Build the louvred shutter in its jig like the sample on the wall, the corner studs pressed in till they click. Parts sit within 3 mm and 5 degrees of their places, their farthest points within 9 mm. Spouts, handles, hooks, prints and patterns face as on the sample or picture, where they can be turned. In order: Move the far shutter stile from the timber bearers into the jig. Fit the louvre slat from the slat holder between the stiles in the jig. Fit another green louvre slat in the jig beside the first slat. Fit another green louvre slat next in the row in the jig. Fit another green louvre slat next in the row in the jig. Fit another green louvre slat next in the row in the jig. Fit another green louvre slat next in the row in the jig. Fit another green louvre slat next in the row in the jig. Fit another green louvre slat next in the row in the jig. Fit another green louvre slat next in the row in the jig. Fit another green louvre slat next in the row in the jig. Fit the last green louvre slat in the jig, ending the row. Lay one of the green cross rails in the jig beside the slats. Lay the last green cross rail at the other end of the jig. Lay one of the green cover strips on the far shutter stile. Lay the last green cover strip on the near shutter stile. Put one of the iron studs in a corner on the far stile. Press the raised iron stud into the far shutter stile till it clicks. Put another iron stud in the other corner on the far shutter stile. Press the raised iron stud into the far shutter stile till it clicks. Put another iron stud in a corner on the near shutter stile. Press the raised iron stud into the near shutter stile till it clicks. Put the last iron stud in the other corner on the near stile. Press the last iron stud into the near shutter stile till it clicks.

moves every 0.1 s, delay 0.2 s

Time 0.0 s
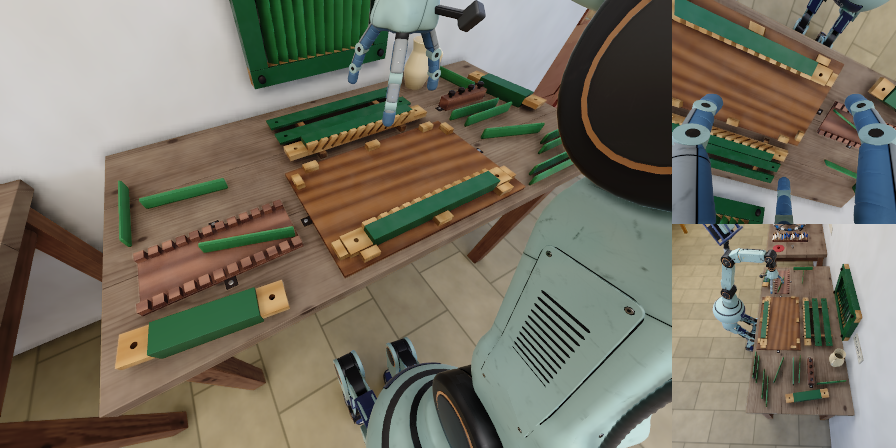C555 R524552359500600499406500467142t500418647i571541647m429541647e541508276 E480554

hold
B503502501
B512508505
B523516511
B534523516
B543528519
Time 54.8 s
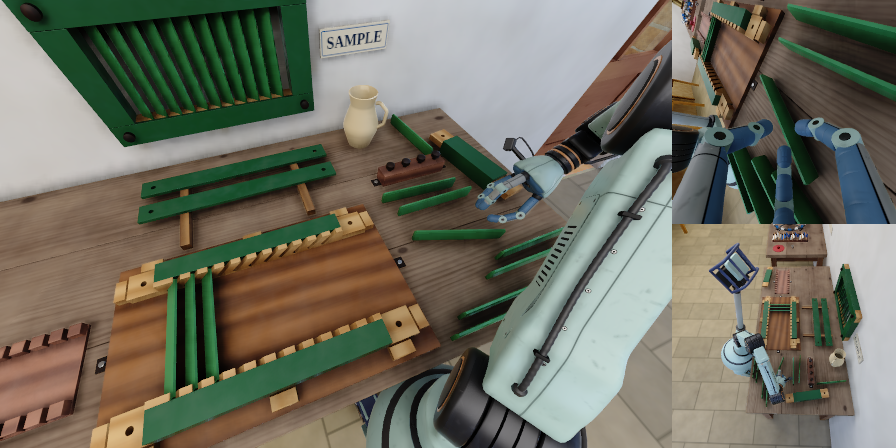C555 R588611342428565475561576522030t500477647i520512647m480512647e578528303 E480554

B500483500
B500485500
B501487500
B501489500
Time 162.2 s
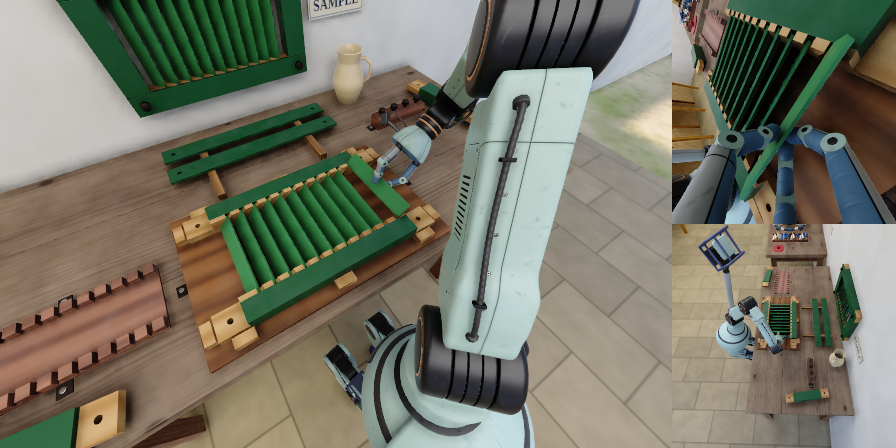C556 R527615362435565462557576533004t500488646i506506644m494506644e545522320 E463556

R491511495
R492510495
R493508496
R495506497
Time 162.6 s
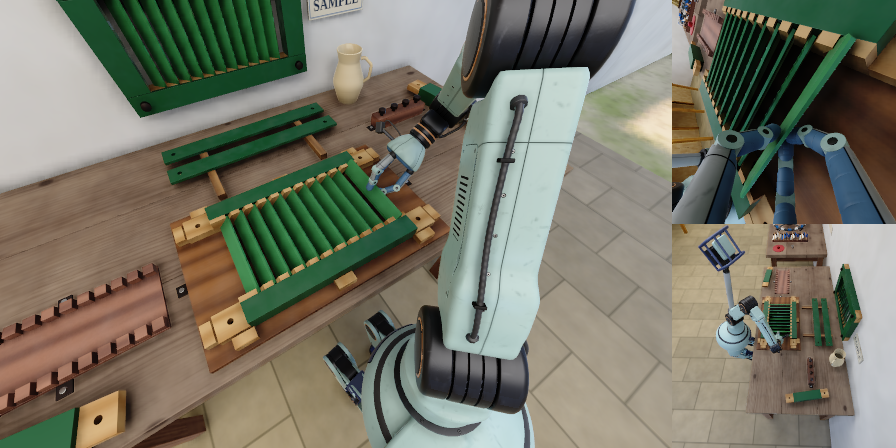C556 R524619360434565463556576533004t500488646i506506644m494506644e544522320 E463556

hold
hold
hold
hold
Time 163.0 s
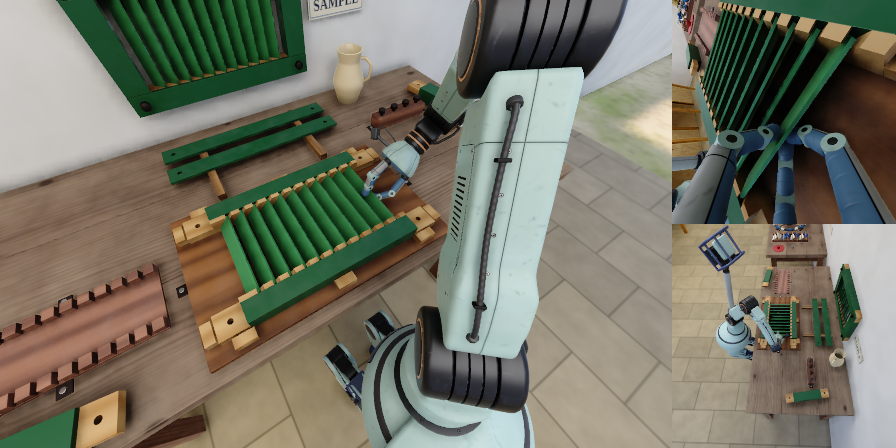C556 R522622358434565463556576533004t500488646i506506644m494506644e543523320 E463556

hold
Rt500506497i495496497m505496497
Rt500501500i499500500m501500500
Rt500498500i502501500m498501500
Rt500496500i504502500m496502500
Rt500492500i509504501m491504501
Rt500492500i511504502m489504502
hold
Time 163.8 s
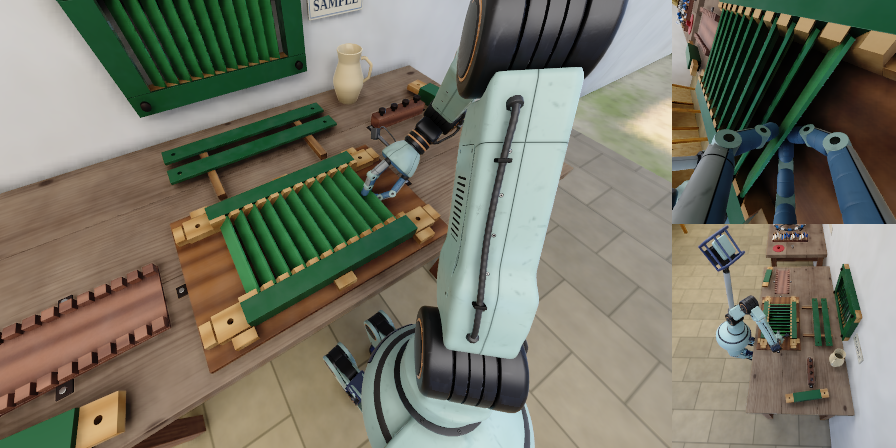C556 R522622358434565463556576533011t500484646i509508644m491508644e543523320 E463556

Rt500498500
R501499501m498500501
R504496503i501500501
R507492504
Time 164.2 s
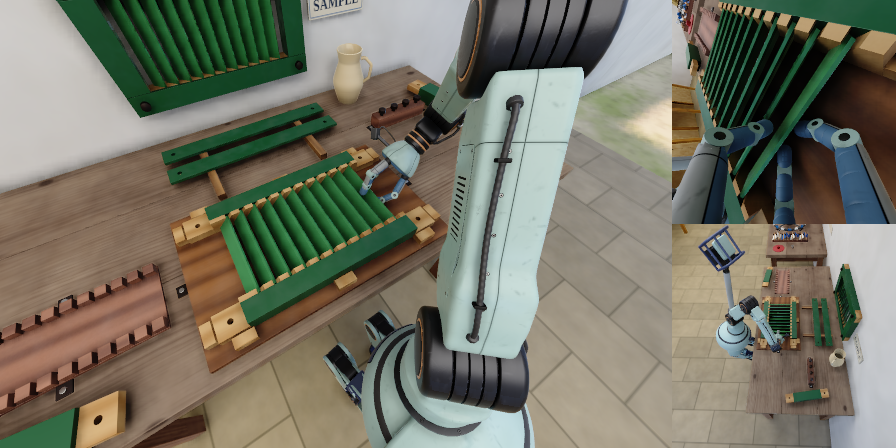C556 R522622358434565463556576533028t500477646i518512646m481512646e543523320 E463556

R510489506i501500500
R510490506
R508493504
R504496503
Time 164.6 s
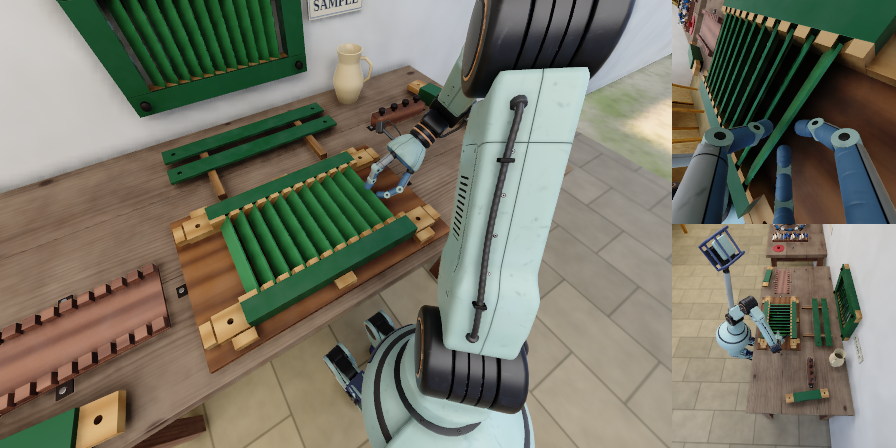C556 R525618361434565463557576533029t500477646i519512647m481511647e544522320 E463556

hold
R500500500
Rm499500500
hold
R500498500t500488500i511506500m489506500
R500493500t500476500i521512500m479512500
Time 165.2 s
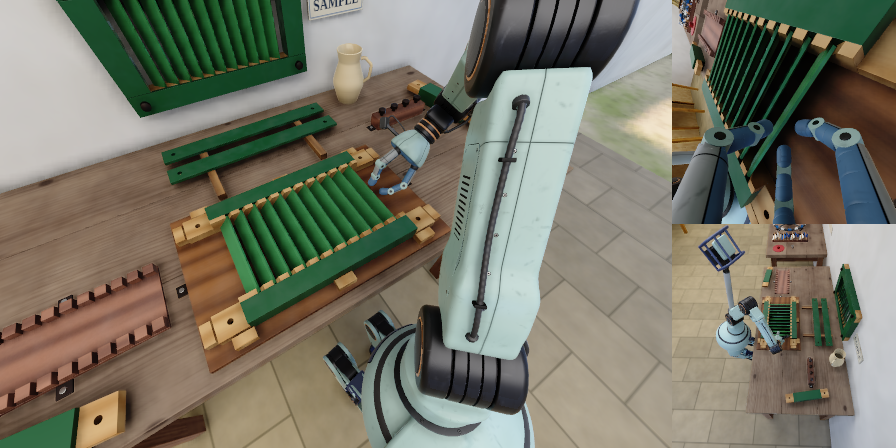C556 R527617361434565463556576533029t500477646i520512646m481511647e545522320 E463556

R499486498t500467500i529517500m471517500
R496477496501499500500i523513500
R488474490503498499500
R475477479506495499500
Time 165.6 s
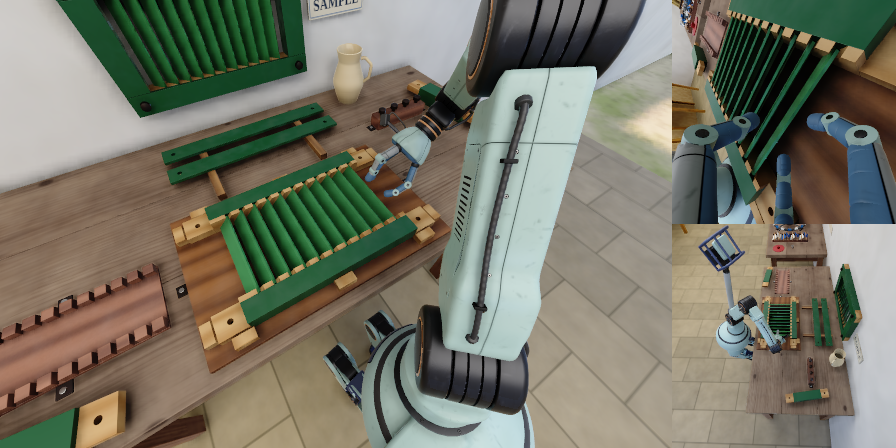C556 R527614361434565463556576533072t500454647i538522647m462522647e545521318 E463556

R463484469509493499500t500498500
R457492462510492498500t500499500
R454498460511491498500
R453499459511490498500
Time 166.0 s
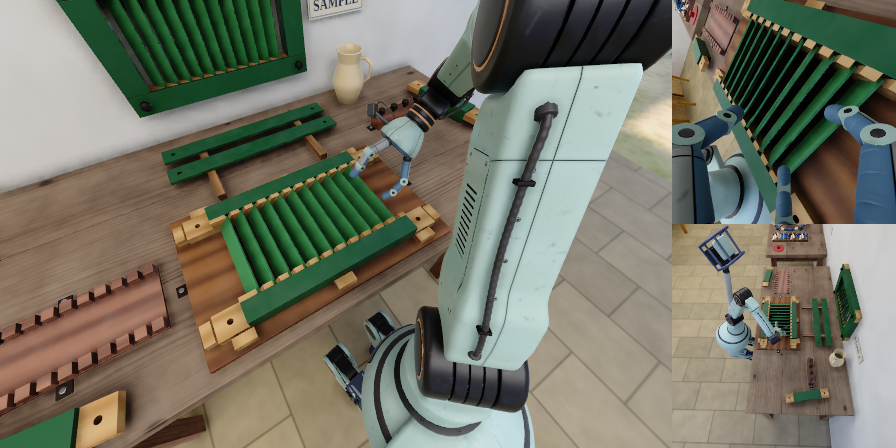C556 R516604353438570464555571543101t500442647i551530647m450529647e538513304 E463556

R453499459511490498500
R453499459511490498500
R453500459511489498500
R452500459510489498500
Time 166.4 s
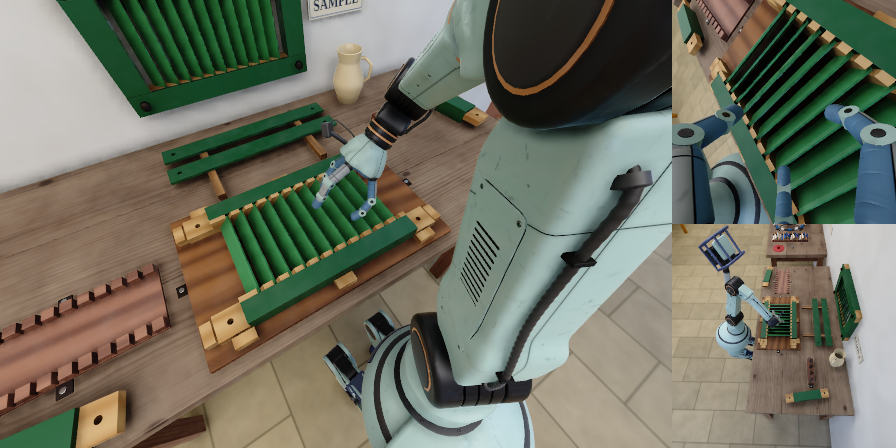C556 R496604335446578468550560562101t500441647i551530647m450529647e532506283 E463556

R452499459510489498500
R452499459510489498500
R452499459509489497500
R451499459509489497500
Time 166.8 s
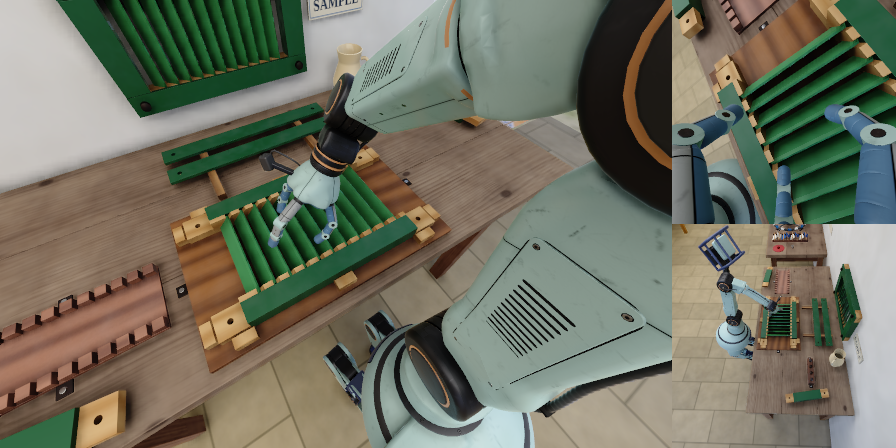C556 R475604318455585473541547578101t500441647i551530647m450529647e537503269 E463556

R451499459508488497500
R452499459508488497500
R451500460508488497500
R450500458507488497500
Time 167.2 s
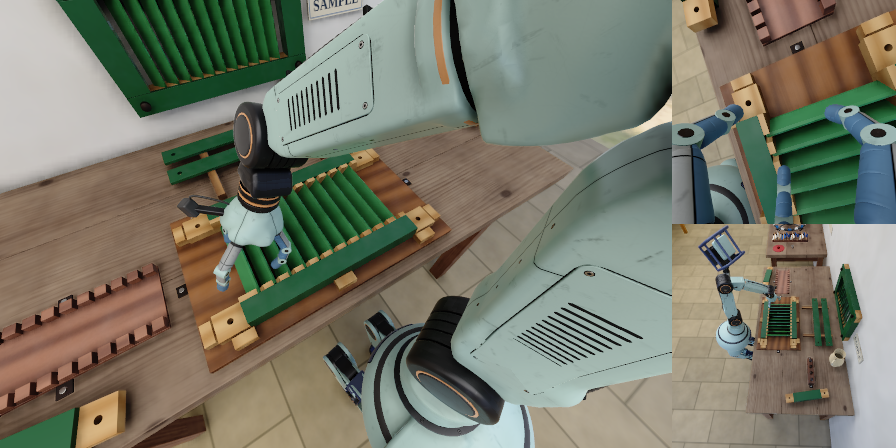C556 R455604300464591478528533590101t500441647i551530647m450529647e539503271 E463556

R450500458507488497500
R450500458507487497500
R451500459506487496500
R451500459506488496500
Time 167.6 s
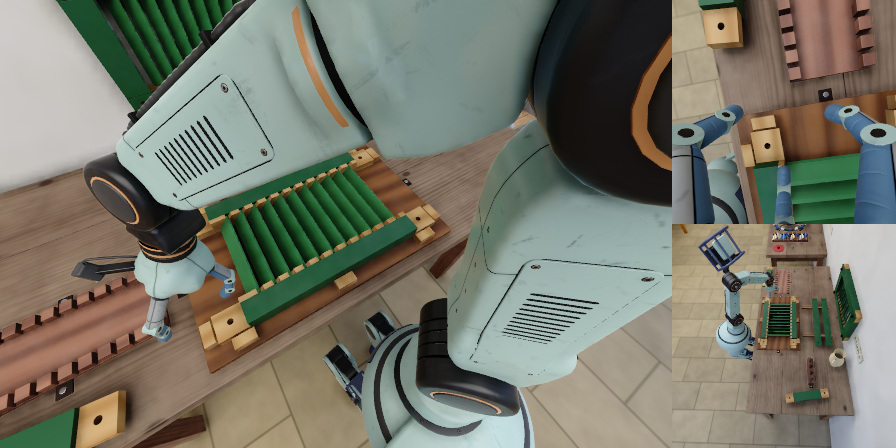C556 R434604282474595484512520597101t500441647i551530647m450529647e527505277 E463556

R451501459506487496500
R453501459506487495500
R452500458506487495500
R452500459505488495500
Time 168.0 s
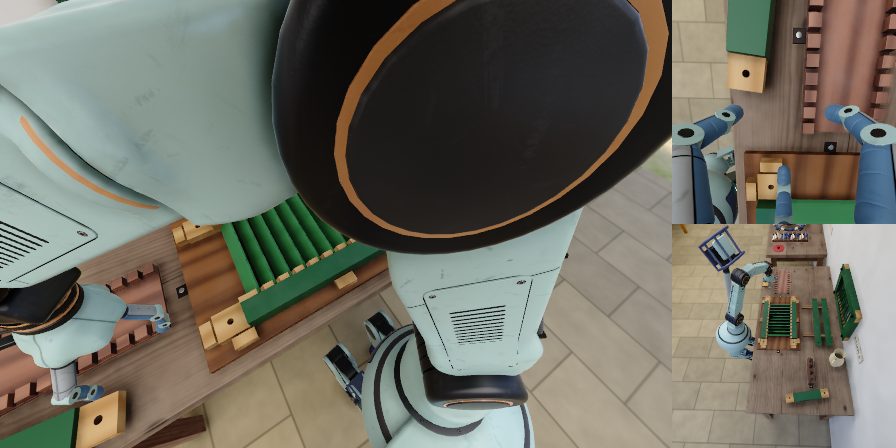C556 R413604265483598489494510599101t500441647i551530647m450529647e505512275 E463556

R456501462504489496500
R460501466503489496500
R465501471503490496500
R469502475503492497500
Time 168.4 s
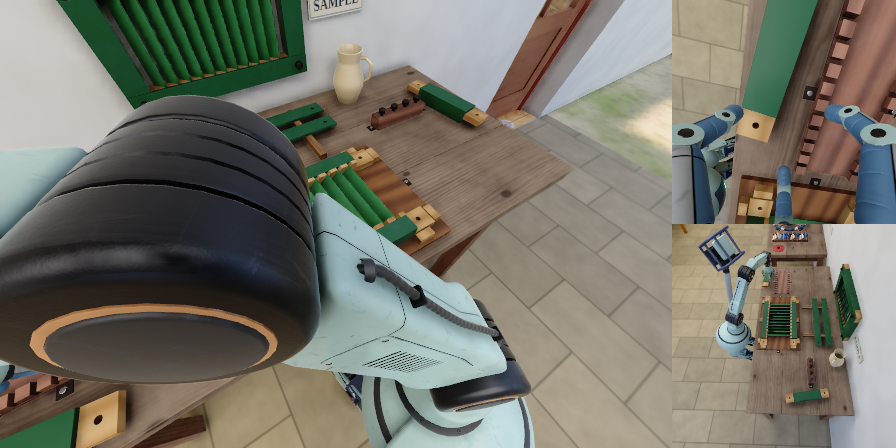C556 R393605247494600495476503597101t500441647i551530647m450529647e481526264 E463556

R476505480502494498500
R482509486501495499500
R488509491
R494508496500499500500
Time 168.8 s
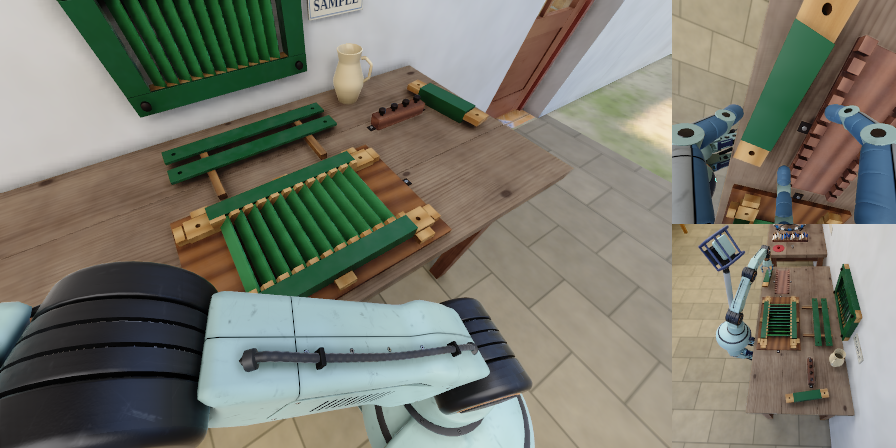C556 R379606237500600499464501593101t500441647i551530647m449529647e465545254 E463556

R497505499
hold
hold
hold
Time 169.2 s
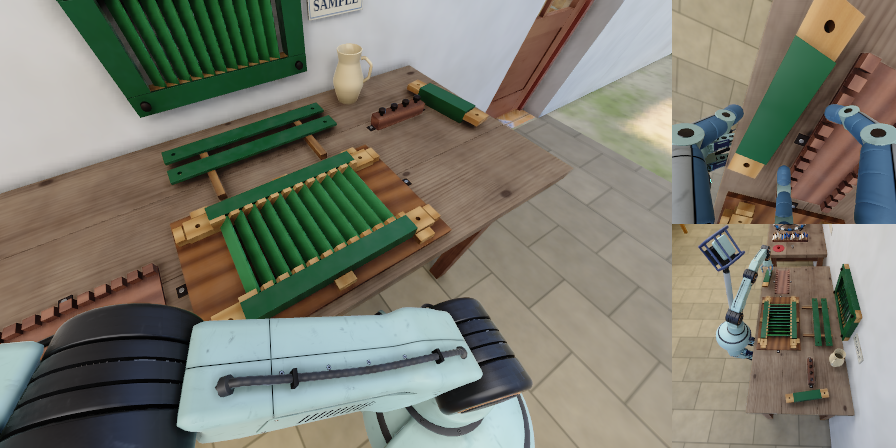C556 R376609234501600499461501592101t500441647i551530647m449529647e461553251 E463556

hold
hold
R500505500
R500510500
R500515500501500500500
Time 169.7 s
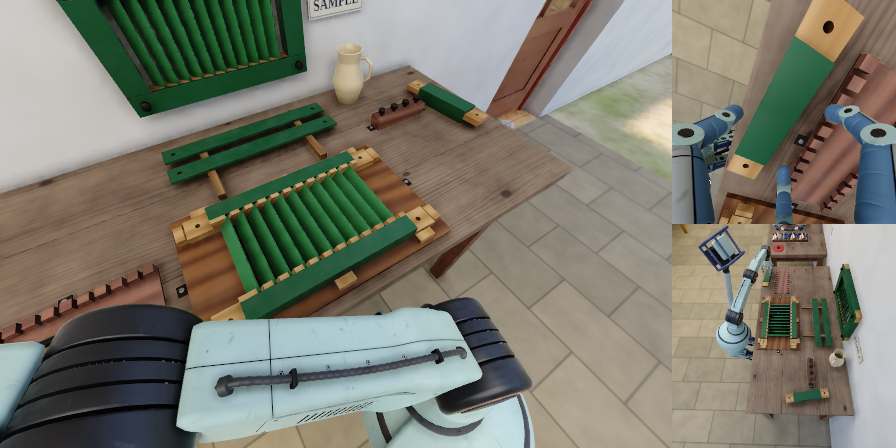C556 R376609234501600499461501592101t500441647i551530647m449529647e461553251 E463556

R500519500
R500520499
R500517500
R500513500
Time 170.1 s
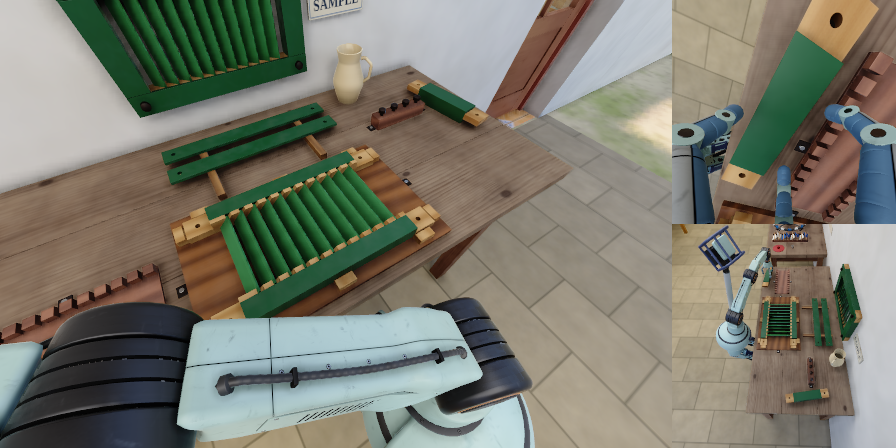C556 R376616234501600500461500592101t500441647i551530647m450529647e461553251 E463556

R500508500
R500504500
hold
hold
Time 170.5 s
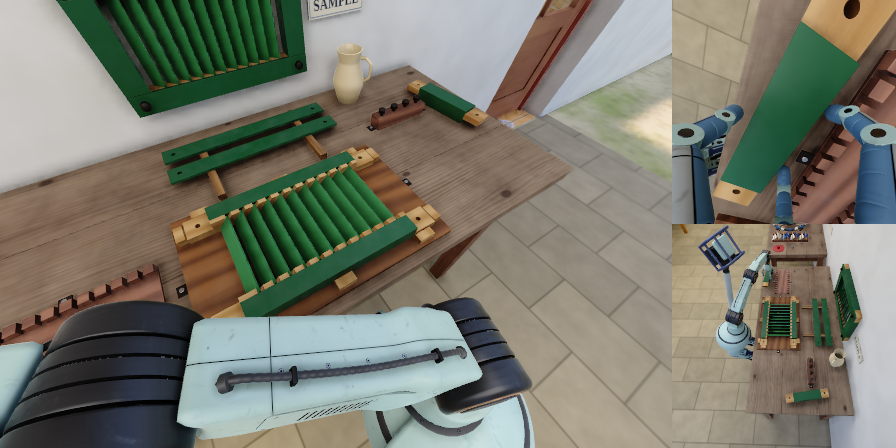C556 R376622234501600500461500592101t500441647i551530647m449529647e461553251 E463556

Rt500507500i495497500m505497500
Rt500513500i490494500m510494500
Ri490494500m510494500
Ri490494500m510494500
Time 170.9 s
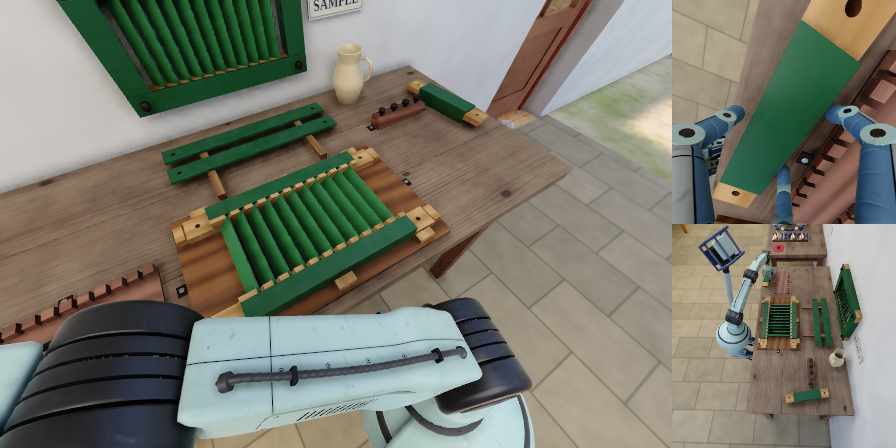C556 R376622234501600500461500592095t500445647i549528647m452528647e461553252 E463556

Rt500496500i496498500m504498500
Rt500506499i486491497m515491497
Rt500518497i476485493m525484493
Rt500522496i474484491m527483491
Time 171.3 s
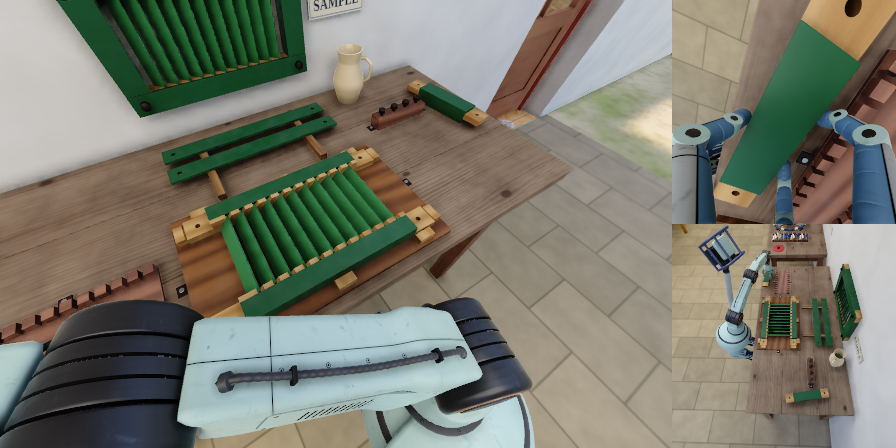C556 R376622234501600500461500592079t500450647i540524647m460524647e461553252 E463556

Rt500527494i478484492m522484492
Rt500533491i482482492m518481491
R500499500t500528494i488482495m512482494
R500496500t500525495i493482496m507482495
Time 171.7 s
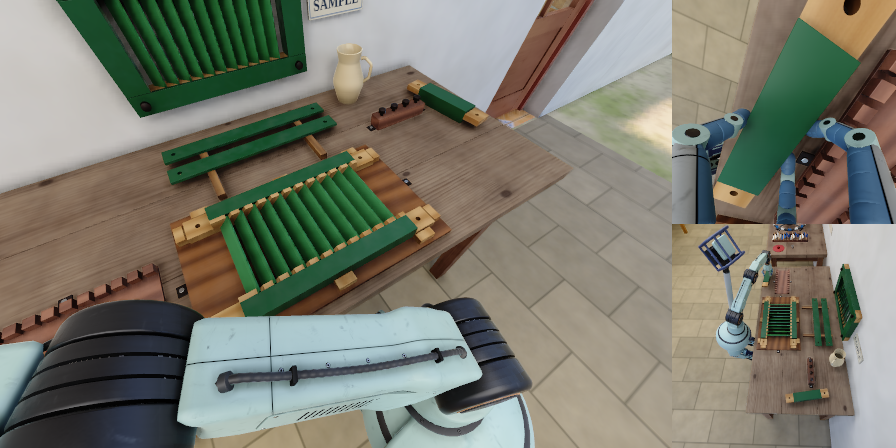C556 R376622234501600500461500592059t500451646i524520644m476520644e461553252 E463556

R500490500t500522496i489487495m511487495
R502482503500501500500t500519497i492489496m509489496
R506476508500504500500t500518497i494491497m507490497
R515478520499510499500t500517498i495491498m505490498
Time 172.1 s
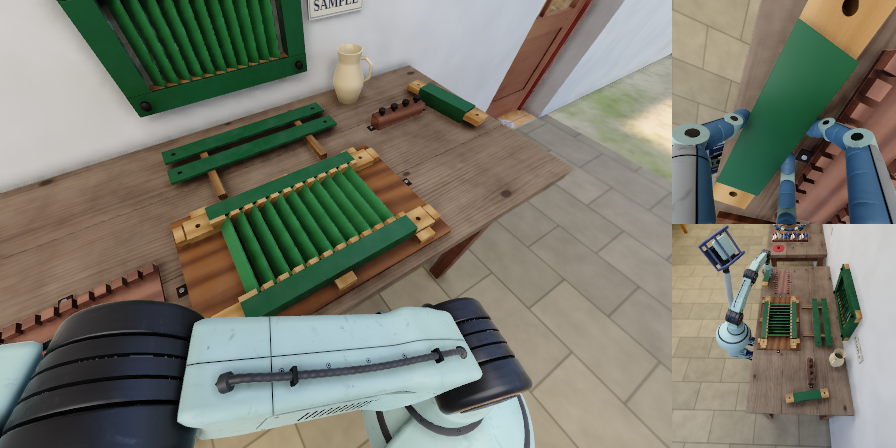C556 R376619234501600500461500592059t500451646i524520645m476520645e461553252 E463556

R525483532499517499500t500516498i496491498m504491498
R532488541499522499500
R536490545500525499500t500515498m504491498
R536491547500526499500
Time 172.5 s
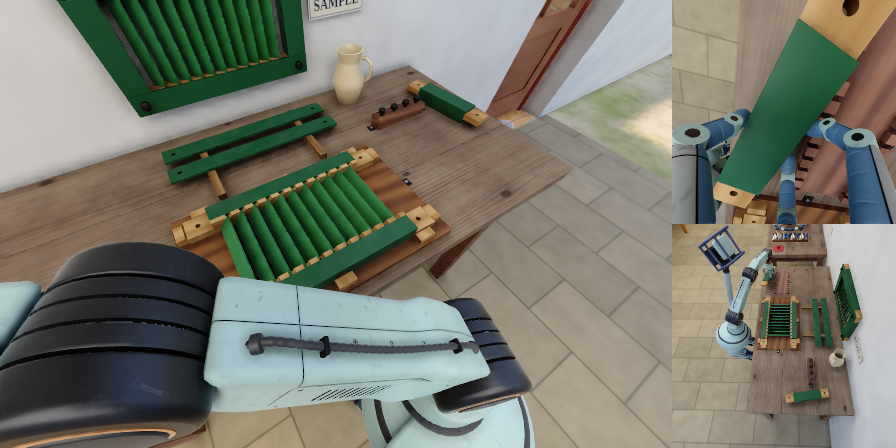C556 R384611244501600499480501598060t500450647i525521645m476521645e467542257 E463556

R536491547499525499500
R536491548499525499500t500516498
R536491547500526499500
R536491546500526498500
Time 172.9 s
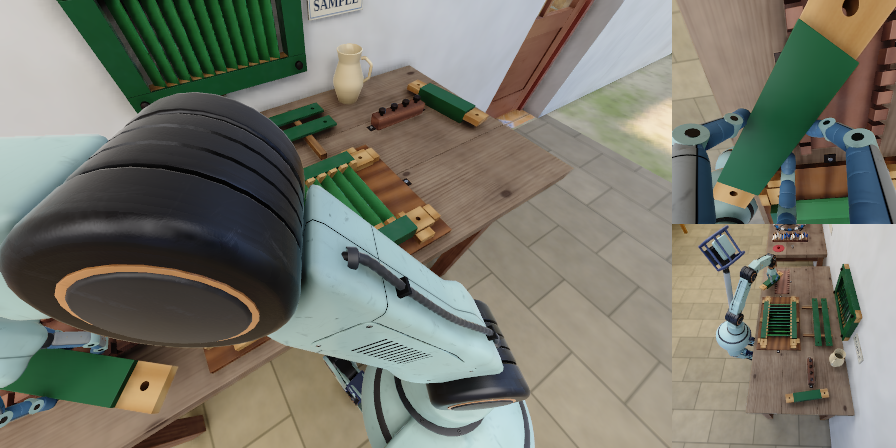C556 R400608265501600498518502598060t500450647i525521645m475521645e482526270 E463556

R536491546500525498500
R535491547500525498500
R534491545500524498500
R531492541500522499500
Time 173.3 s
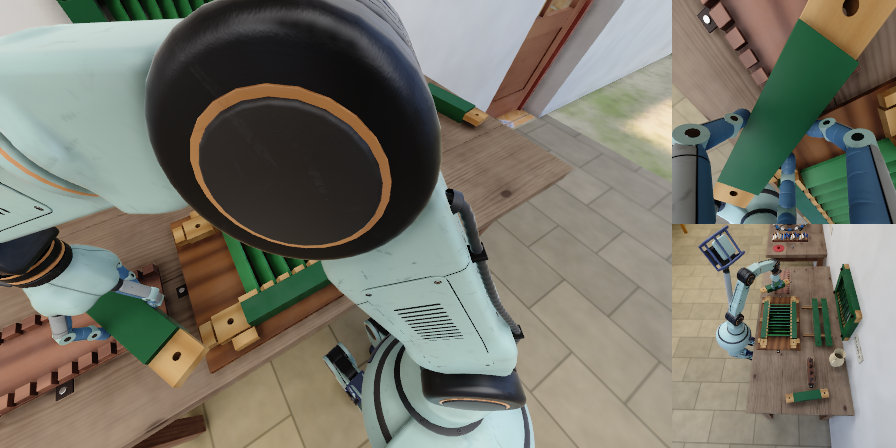C556 R416604285502600497555502584060t500450647i525521645m475521645e496517278 E463556

R528493536500519499500
R524495531500517498500
R519499525501514498500
R514504518501510499500
